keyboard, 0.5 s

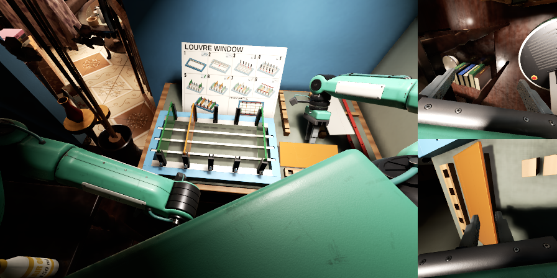R 401 646 440, -4 83 -56, 6 56 83, 28. L -160 623 124, -48 87 -3, 82 44 -36, 110. Base. Head -24 56. Camera 713, 0 83 56, 100 0 0

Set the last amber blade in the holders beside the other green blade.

R> a1 f12 s8 k1
